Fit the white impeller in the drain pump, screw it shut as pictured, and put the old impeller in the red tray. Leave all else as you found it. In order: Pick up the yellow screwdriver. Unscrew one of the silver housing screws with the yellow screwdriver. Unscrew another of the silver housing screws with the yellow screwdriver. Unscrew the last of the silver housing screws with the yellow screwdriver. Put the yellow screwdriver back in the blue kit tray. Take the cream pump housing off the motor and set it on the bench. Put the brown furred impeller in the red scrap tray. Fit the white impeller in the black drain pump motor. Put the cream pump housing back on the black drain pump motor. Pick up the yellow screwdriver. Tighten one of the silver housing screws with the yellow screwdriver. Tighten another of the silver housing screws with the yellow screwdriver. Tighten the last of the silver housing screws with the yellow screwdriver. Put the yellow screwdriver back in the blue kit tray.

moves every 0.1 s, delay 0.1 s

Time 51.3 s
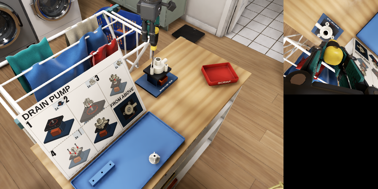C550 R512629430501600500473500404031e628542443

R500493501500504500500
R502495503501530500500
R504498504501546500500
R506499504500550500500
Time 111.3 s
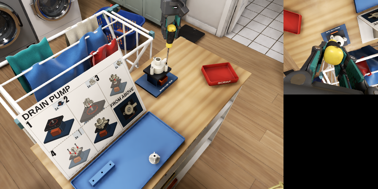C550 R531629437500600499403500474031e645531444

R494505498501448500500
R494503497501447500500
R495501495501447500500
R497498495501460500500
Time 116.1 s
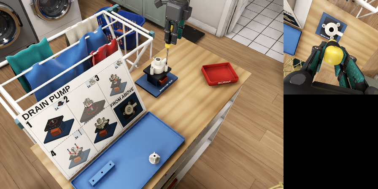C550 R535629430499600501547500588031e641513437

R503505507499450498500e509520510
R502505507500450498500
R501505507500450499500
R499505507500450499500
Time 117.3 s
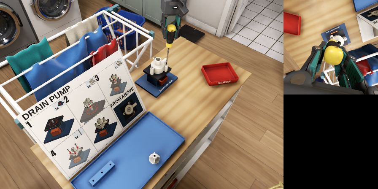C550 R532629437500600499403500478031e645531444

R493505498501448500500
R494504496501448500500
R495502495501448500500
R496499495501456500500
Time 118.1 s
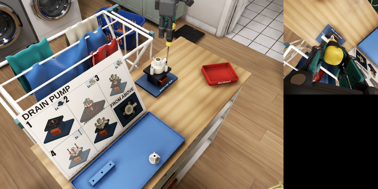C550 R528628435500600500466500406031e643534445

R505499504500552500500
R506499503500552500500e505497500
R506500501500551500500e506497500
R507500501500550500500e504492498
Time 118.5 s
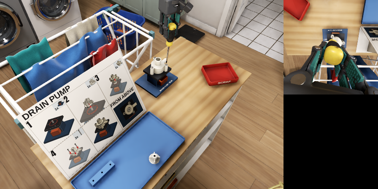C550 R531628437500600500409500458031e645532444

R507499499500549500500
R506499497500549500500
R506499496500550500500
R506499495500550500500
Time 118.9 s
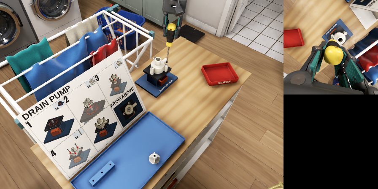C550 R534628437500600500405500532031e646528443

R505500495500549501500
R503499494500549501500
R502499492500550500500
R501499492500550500500
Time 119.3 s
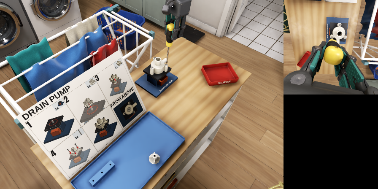C550 R536628434500600500454500589031e647523442

R500500492500549500500
R499499493500549500500
R497499493500550500500e488480490
R496499493500550501500e484477487
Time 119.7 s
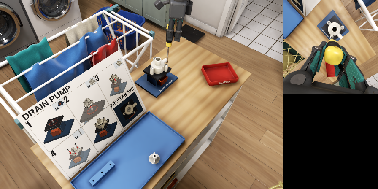C550 R536628431500600500528500596031e644518439

R494499494500550501500
R494499495500551500500
R494499497500553500500
R493500498500554500500
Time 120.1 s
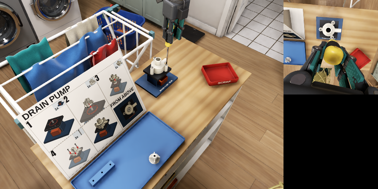C550 R533628429500600500588500548031e637509434

R492499499500554500500
R492499500500554500500
R495499501501537500500
R498499500501515500500
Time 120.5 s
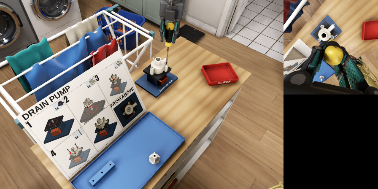C550 R530628429500600500596500471031e629501428

hold
R501500500
R500500500500500500500
R500499499
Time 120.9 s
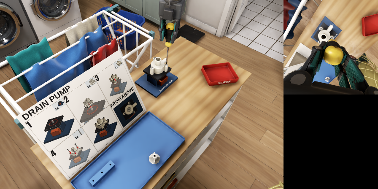C550 R530628430500600500594500465031e628500426

R500500499
R501505500
R501509500500498500500
R501506500500492500500
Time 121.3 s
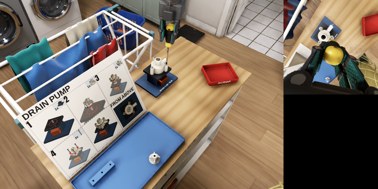C550 R530629430500600500594500465031e627500426

R502505499500484500500
R504505499499471500500
R506505500499459500500
R507505500499451500500
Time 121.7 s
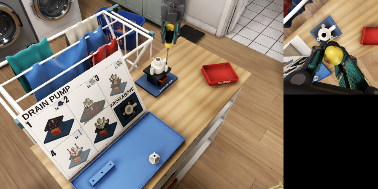C550 R531629429500600501600500498031e630503429

R507505501499447500500
R507505502499447499500
R507505503499448499500
R506505505499448499500
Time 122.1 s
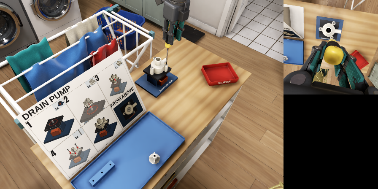C550 R534629430499600502572499569031e637510435

R505504506498449498500e515526514
R504505507499451498500
R502505507499450498500
R501505507500450498500
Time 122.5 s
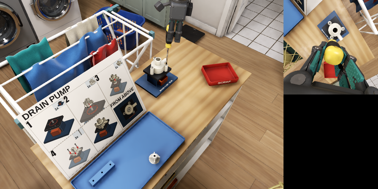C550 R536629432499600500504500600031e644519440

R500505506501450498500
R499505507500450498500
R497505507500450498500
R496505506501450499500
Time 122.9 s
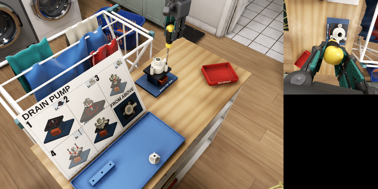C550 R535629435499600499433500575031e647525442

R496505504501450499500
R495505503501449499500
R494505502501450499500
R493505501501450499500
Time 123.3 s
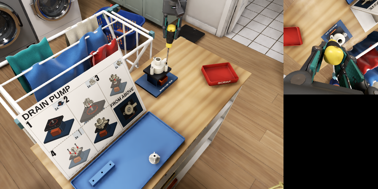C550 R533629437499600499400499508031e646529444

R493505500501450499500
R494505499501449500500
R494505497501448500500
R495503496501448500500
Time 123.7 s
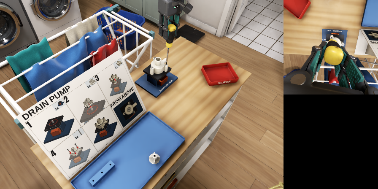C550 R530629436500600499423499436031e644533444

R496501495501448500500
R497498496501463500500
R499494499
R501493502501512501500
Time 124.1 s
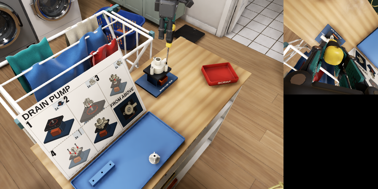C550 R528629434501600499474499403031e642535445

R503496503501536501500
R505499504500549500500
R505500504500552500500
R506500503500552500500
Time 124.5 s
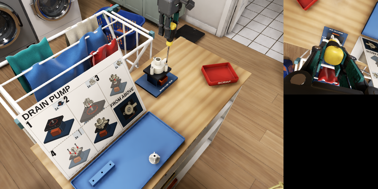C550 R530627436500600500427500432031e644532444

R507499501500551500500
R507499500500550500500
R507499499500549500500e506496500
R506499497500549500500e505494499
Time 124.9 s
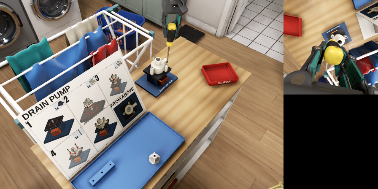C550 R533628437500600500400500503031e645529443

R506500496500549500500
R505500495500550500500
R504499494500550501500
R503499493500550501500
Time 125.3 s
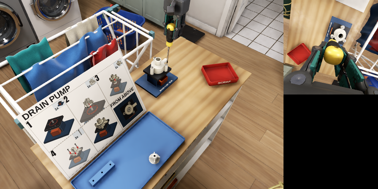C550 R535628436500600500430500571031e647525443

R502499492500549500500
R500499492500549500500
R499500492500550500500
R498499493500550500500
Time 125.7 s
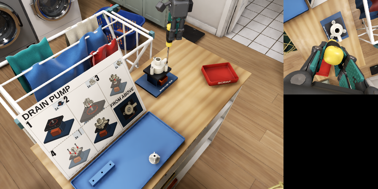C550 R536628433500600500498500600031e645520440

R497499493500550500500e487478488
R496499494500550501500e485476486
R494499494500551500500
R494499495500552500500
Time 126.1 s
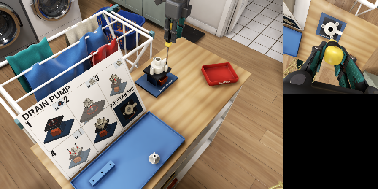C550 R534628430500600500568500573031e640511436

R493499497500553500500
R493499499500554500500
R493500500500554500500
R493499501501549500500
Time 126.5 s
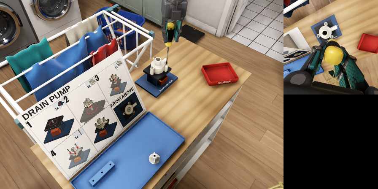C550 R532628429500600499600500500031e632504430

R496498500501529500500
R499499499
R501500500500501500500
hold
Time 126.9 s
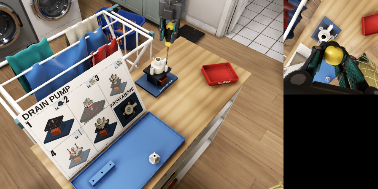C550 R530628429500600500593500464031e628499426

R500501499
R500505499500500500500
R500508499500499500500
R501506499500493500500
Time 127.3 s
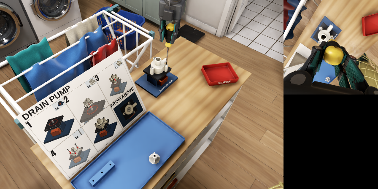C550 R530629430500600500593500464031e627500426

R502505499500484500500
R504505500499472500500
R506505500499461500500
R507505501499453500500
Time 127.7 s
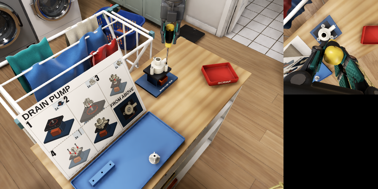C550 R531629429500600501600500495031e629502428

R508505501499448500500
R507505502499447499500
R507505504499447499500
R506505505499448499500
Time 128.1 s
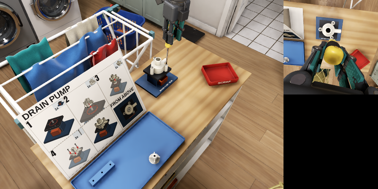C550 R534629430500600501575500567031e637509434

R505505506499448499500
R504505507499449498500
R503505507499449498500
R501505507500449499500
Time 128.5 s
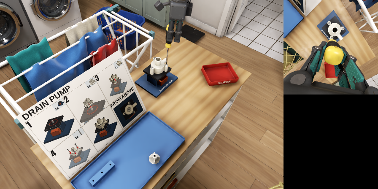C550 R536629432499600500506500600031e643517439

R500505507500449499500
R499505507500450498500
R497505507501450498500
R496505506501449498500
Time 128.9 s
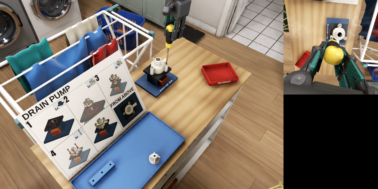C550 R535629435499600499435500576031e646523442

R495505505501449499500
R495505504501449499500
R494505503501449499500
R494505501502449499500
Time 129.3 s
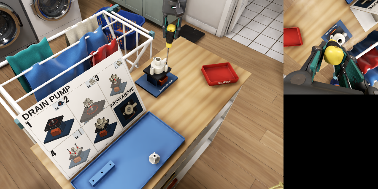C550 R533629437499600499400500509031e646528443

R494505500502449500500
R494505499501450500500
R495502499501461500500
R497495500501481500500
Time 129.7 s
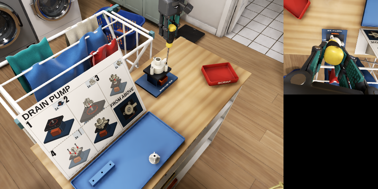C550 R530629436500600499421499439031e644532444

R499492501
hold
hold
R500499499
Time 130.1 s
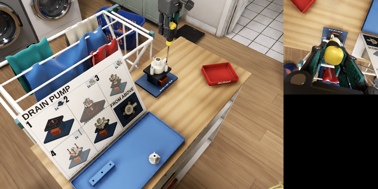C550 R530627437500600500427500432031e644531444

hold
R500492499501501500500
R500480498501502500500
R500477488503506500500
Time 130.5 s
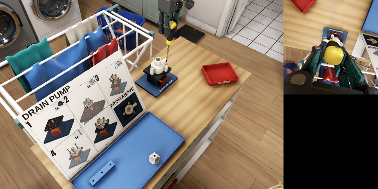C550 R529625437500600501426500432031e644531444

R499485474507511499500
R496496463509514499500
R495505459509515500500
R494509458509515500500
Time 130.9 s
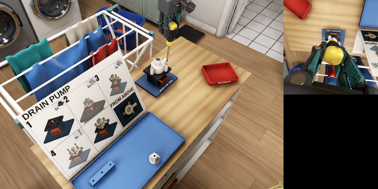C550 R529620425501599511416507447031e641523441

R495511458509515500500
R494511458509515500500
R493512458508515500500
R492513459508515500500
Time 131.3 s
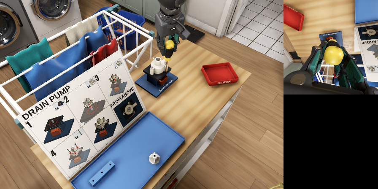C550 R526625406505597525406513469031e625516434

R492513459509516500500e452496476
R491513460509516500500
R490514460509515500500
R489515461509515500500
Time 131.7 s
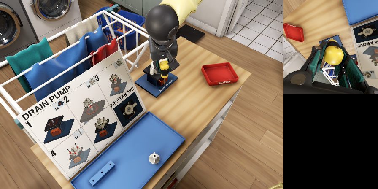C550 R523632389513593535401516494031e605513423

R489515461509515500500
R489515462509515500500
R489516463509515500500
R488516464509515500500
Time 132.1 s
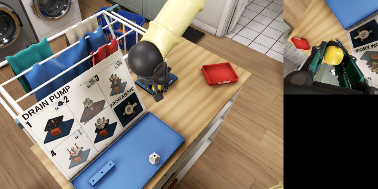C550 R518638372522587544403515520031e583515408

R488517464509515500500
R487518465509515501500
R487519467509515501500
R487521470509515500500
